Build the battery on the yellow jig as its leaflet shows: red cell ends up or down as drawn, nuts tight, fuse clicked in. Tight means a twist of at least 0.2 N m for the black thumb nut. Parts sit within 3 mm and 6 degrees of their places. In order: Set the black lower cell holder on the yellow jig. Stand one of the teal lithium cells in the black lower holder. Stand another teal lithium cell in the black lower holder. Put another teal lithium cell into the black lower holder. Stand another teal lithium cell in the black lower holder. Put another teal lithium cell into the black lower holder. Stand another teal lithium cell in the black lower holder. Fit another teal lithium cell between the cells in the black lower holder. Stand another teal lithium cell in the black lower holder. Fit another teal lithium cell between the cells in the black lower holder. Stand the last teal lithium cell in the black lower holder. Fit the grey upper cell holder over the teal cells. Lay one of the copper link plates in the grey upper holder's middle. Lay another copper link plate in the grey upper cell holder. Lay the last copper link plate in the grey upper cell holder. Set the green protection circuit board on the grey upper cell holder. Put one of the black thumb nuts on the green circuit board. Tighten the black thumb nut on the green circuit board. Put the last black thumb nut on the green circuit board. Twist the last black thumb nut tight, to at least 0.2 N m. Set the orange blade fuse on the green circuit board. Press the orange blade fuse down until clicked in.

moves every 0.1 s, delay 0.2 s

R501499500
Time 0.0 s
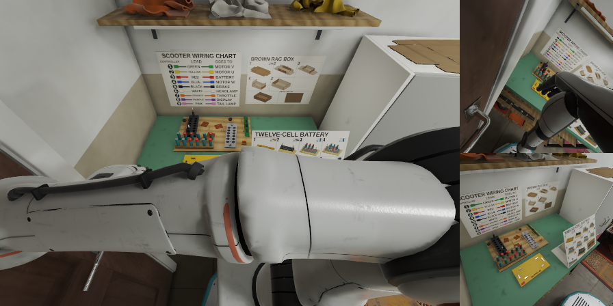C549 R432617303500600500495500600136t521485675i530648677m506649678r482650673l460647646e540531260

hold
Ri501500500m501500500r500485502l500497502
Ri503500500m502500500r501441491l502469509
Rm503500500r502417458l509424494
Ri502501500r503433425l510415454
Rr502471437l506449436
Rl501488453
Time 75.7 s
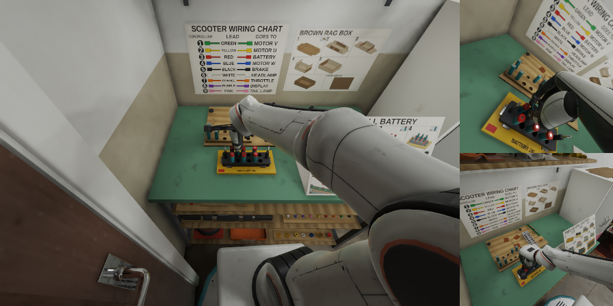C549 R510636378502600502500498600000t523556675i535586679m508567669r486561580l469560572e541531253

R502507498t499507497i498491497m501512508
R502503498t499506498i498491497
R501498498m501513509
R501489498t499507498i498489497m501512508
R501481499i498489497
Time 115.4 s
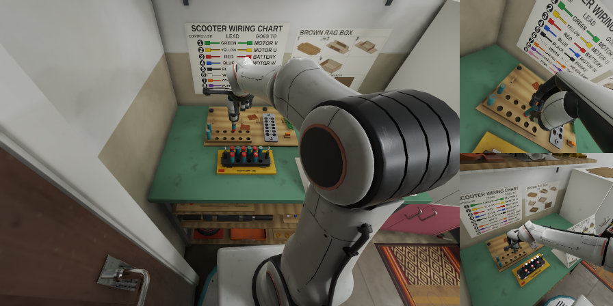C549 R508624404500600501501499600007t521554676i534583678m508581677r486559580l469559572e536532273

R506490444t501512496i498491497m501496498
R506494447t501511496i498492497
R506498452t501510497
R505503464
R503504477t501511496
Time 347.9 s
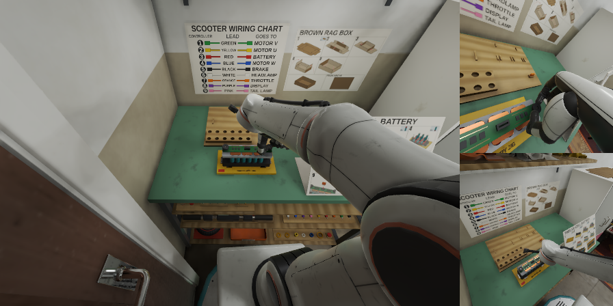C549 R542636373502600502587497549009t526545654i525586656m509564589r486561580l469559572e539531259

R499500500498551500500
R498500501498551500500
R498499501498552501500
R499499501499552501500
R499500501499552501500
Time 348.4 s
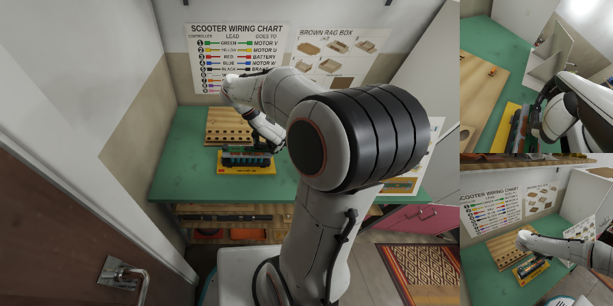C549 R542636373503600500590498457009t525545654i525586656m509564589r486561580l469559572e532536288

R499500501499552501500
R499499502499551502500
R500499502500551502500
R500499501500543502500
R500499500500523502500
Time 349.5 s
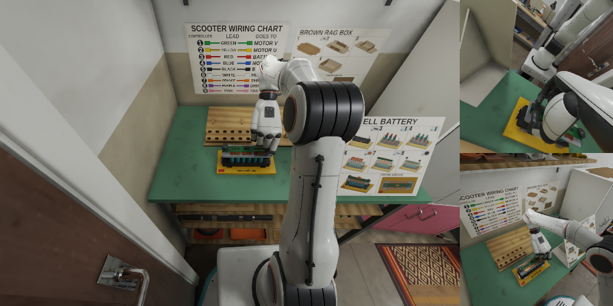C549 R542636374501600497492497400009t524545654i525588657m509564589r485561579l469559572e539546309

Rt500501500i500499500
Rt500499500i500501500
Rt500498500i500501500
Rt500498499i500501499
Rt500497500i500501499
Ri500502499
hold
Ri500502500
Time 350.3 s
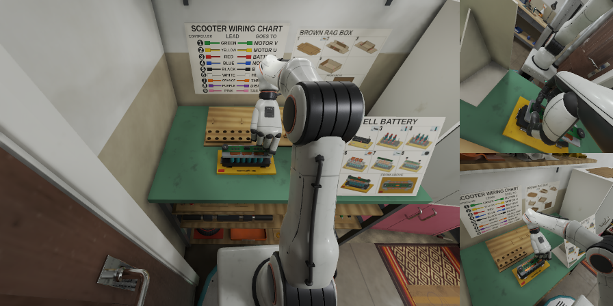C549 R541636374500600497493497400015t524542654i525591656m509564589r485561579l469559572e539546309

Rm500499503r500499502l500499502
R500499498500492500500m500498509r501498506l500498505
R500498498501472500500m500497511r501495507l501496506
R500497498501455500500m500499510r501498508l501498507
R500497498500448500500m500500507r499500505l501500505
R501498498500448499500r499501505l501501504
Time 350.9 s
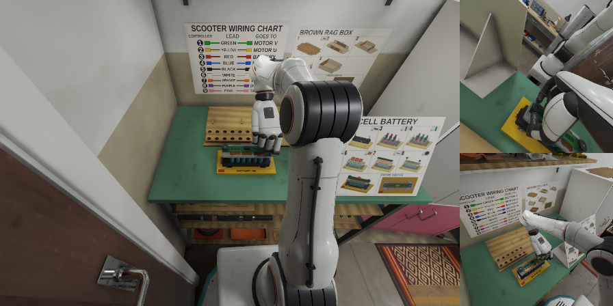C549 R541636374500600498530498405014t524541654i525593656m509561600r487557587l469555579e535544305

R501498497500447499500m500500503
R502498497500447499500r500500503l501500502
R502499498501447499500r500499502l500499502
R502499498501448500500
R502498498501448500500
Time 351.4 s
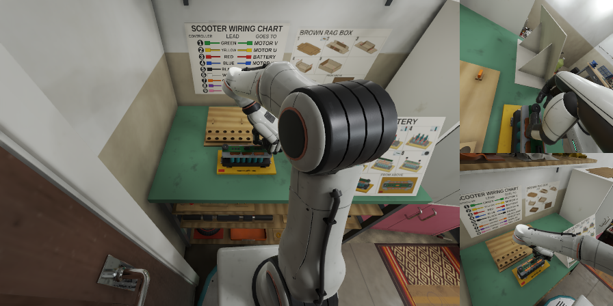C549 R542635373502600499596498473015t524541654i525593656m509561605r486558593l470556584e532535284

R502498498501448500500l501500500
R502499498501451500500
R502499498502454500500
R501498499502460501500
R501498499502465501500
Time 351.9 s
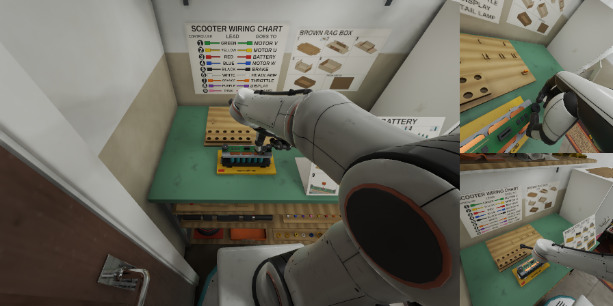C549 R543635373502600500579498562015t524541654i525593656m509561605r486557594l470555584e540531256

R502499499501468501500
R502499499501474501500
R501498500502481501500
R501499500502484501500
R501499500501484501500
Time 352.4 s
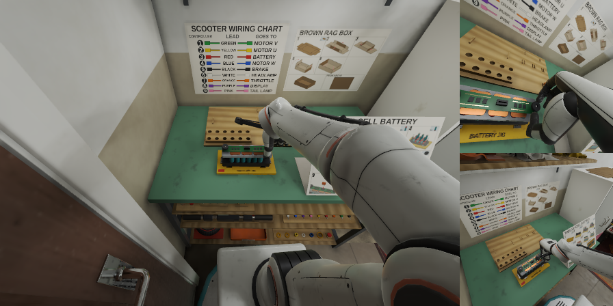C549 R543635373501600501536499593015t524541654i525593656m509561605r486557594l470555584e540533243

R501499500501484501500
R501499500501484501500
R501499500500485501500i499499500
R501499501500485501500
R500500500501484501500
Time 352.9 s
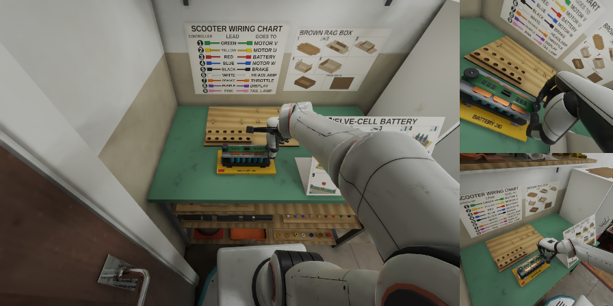C549 R543635373501600502506498600015t524541654i524593657m509561606r486557594l470555584e537533243

R500500500501484501500
R500499500500485501500
R501499501500484501500i500498499
R501500500500484501500
R500500500500479501500
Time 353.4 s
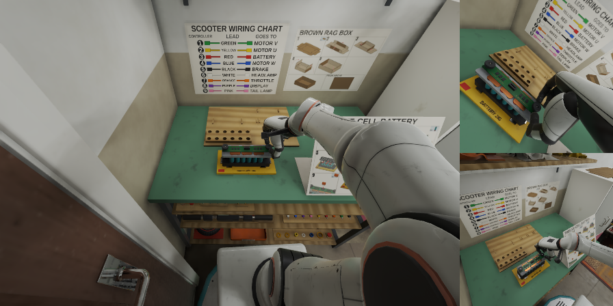C549 R543635373500600502476498597015t524541654i524593657m509561606r486557594l470555584e536532248

R500499500500475501500
R500500501500473501500
R500500501500470501500
R500500501500463501500
R501501501499457500500i500501500
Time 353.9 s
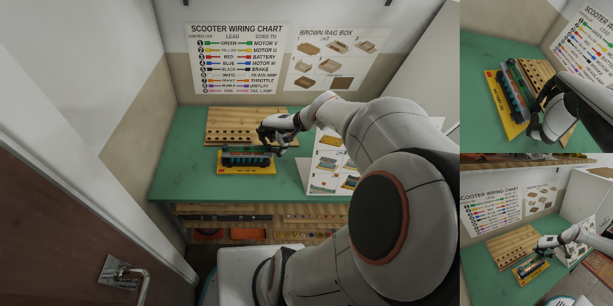C549 R543635374499600502435498576014t524541654i524592656m509561606r486557594l470555584e539531260

R500501501499452500500
R499501501498449501500
R500502500498448501500
R500504500498451500500
R500503500497469499500
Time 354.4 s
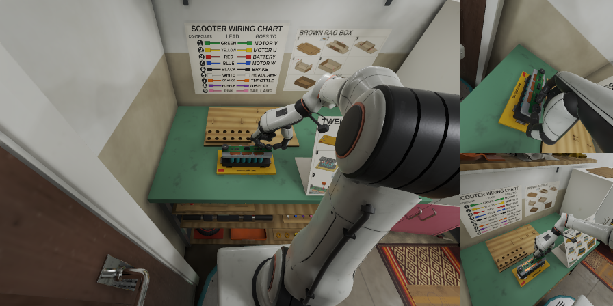C549 R542635374498600502400498495015t524541654i524593656m509561606r486557594l470555584e547536287

R500501500497489499500
hold
hold
R500500499499500500500
hold
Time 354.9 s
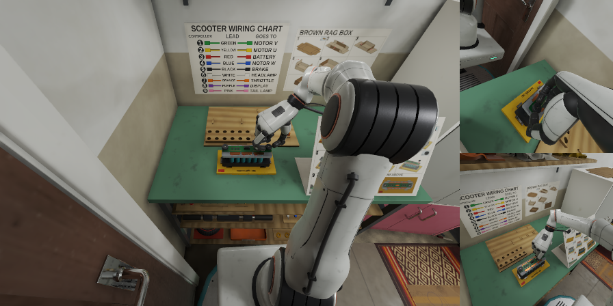C549 R542636374498600500405498468015t524541654i524593656m509561606r486557594l470555584e548539295

Rt500505500i500496500
hold
Ri500495500
Rt500497500i500495500
Rt500499499i500499499
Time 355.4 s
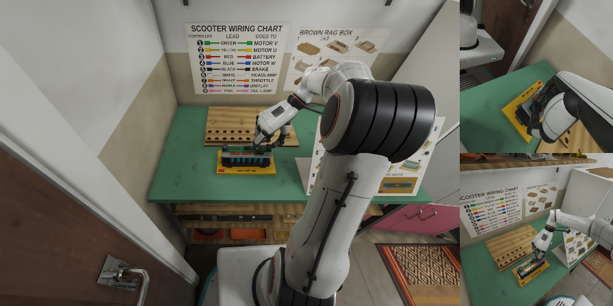C549 R542636374498600499405497468009t524545654i525589657m509561605r486557594l470555584e548539296

Rt501504498i501496497m500500497r500501497l500500497
Rt501509497i501492496m500499495r500500496l501500496
Ri502491496r500500496l501501496
R501499499500510500500t501509497i502490496m500500495r500500496l501501496
R501499499501530500500m500500495r500500496
R502498498501545500500i501491497m500500495r500501496l501501497
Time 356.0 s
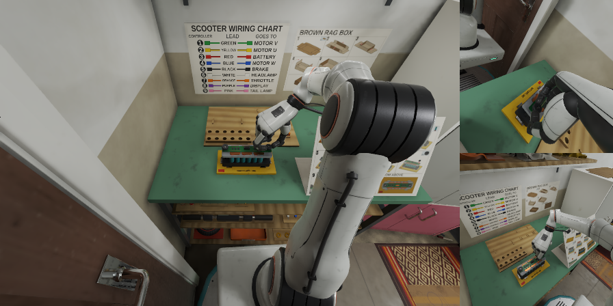C549 R542636374498600499404498473007t524546653i526587655m509561600r486557589l470556579e548539295

R502498498501551500500m500500496r500501496l500501497
R502498498501552499500m500500496r500501496l500501497
R502498497502549499500m500501496r500501496l500501497
R502499497502544499500
R502499497502537499500m500502498r499502498l500501498
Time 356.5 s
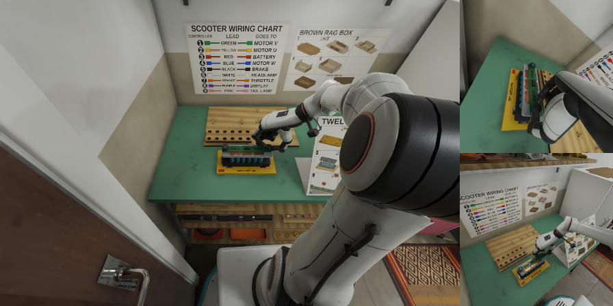C549 R543636374498600499419499559007t524546654i525587656m509561592r486558582l470558574e542532269

R501498498502530499500
R501499498502527499500m500502498r499502498l500501499
R501499497502526499500
R501499497501521499500
R501499498501517499500
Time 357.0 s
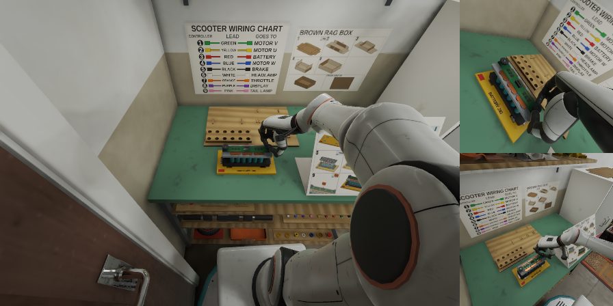C549 R543636374499600501465498594008t524546654i525587656m509564589r485561580l469560572e537531251

R501500498501516499500
R501500498500516499500
R501500498500516499500
R501500498500516499500
R501499498500516499500
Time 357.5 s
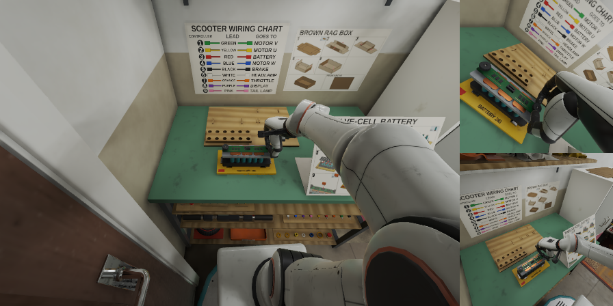C549 R543636373500600502496498600008t525546654i525587656m509564589r485561580l469560572e537532245

R501500498500516499500
R501500498500516499500
R501500498500516499500
R501500499500516499500
R501500499500516499500
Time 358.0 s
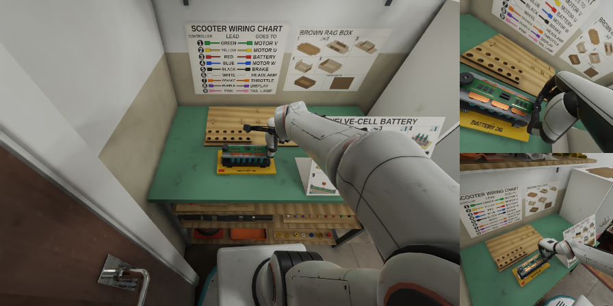C549 R543636373500600502526498597008t525546654i525587656m509564589r485561580l469560572e539533243

R501500499500518500500
R500500498499523500500
R500499499499529499500
R500499500500533499500
R500499500500538499500
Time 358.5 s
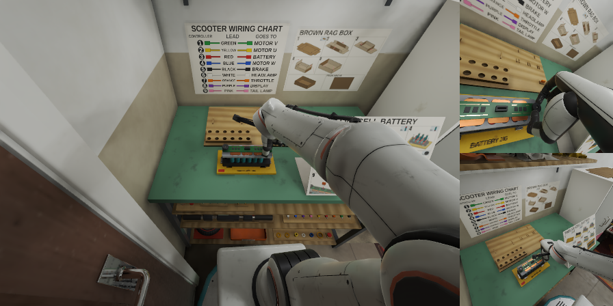C549 R543636373501600501562498579008t525546654i525587656m509564589r485561580l469560572e541532248

R499499500499544500500
R498499500499549500500
R498499501499551500500
R498499501498551500500
R499499501498552500500
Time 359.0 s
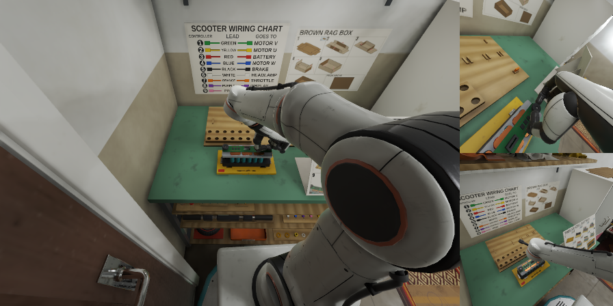C549 R542636373502600502600498507009t525546654i525587656m509564589r485561580l469560572e535532273

R499499502498552501500
R499500502499551501500
R500499502499551501500
R500499502499551502500
R500499502500552502500
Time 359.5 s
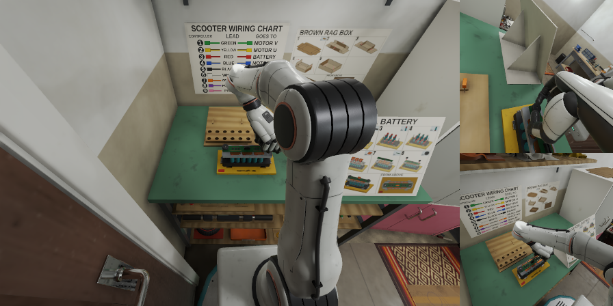C549 R542636373503600499561497421008t524546654i525587656m509564589r485561580l469560572e532541300

R501499501500551502500
R501498501500536502500
R501498501500515502500
hold
hold
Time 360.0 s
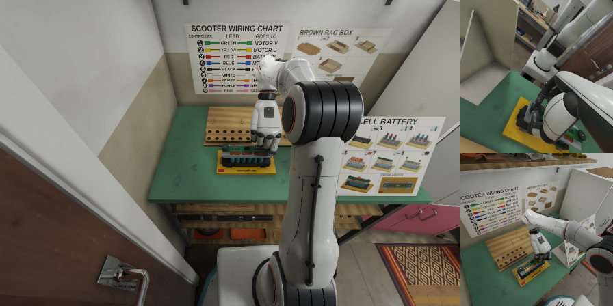C549 R541636374501600497493497400008t524546654i525587656m509564589r485561580l469560572e539546309

Rt501508497
Rt501503499i501496499
Rt500499500i500501500
hold
Rt500498500i500501499
Rt500498500i500501499
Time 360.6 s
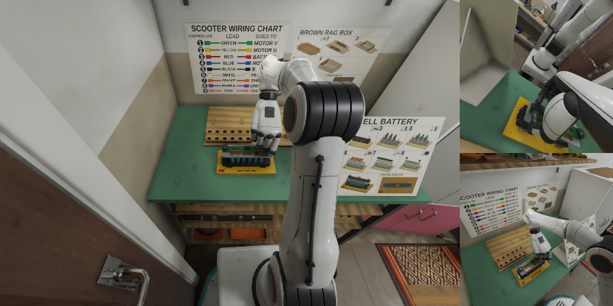C549 R541636374500600497493497400010t524545654i525589657m509564589r485561580l469560572e539546309

Rt500496500i500502499
Rt500498500i499502500
Ri499502500
Ri500501500m500499503r501499502l500499502
R500500499500499500500t500499500m500498509r501499505l500498505
R500499498500484500500m500497511r501499505l501496506
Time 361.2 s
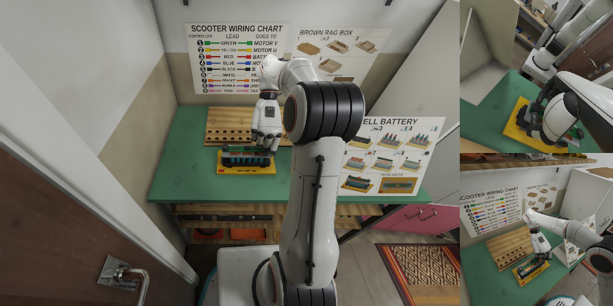C549 R542636374500600498493497400015t524542654i524592657m509564589r485561580l469560572e539546309

R500497498501464500500m500499510r500498509l500499505
R500496497501451500500m499500507l500501505
R500498497500447499500r499499507l501501504
R501499498500447499500m500501502r499500503l501500502
R501499498500447499500r500500502l501499501
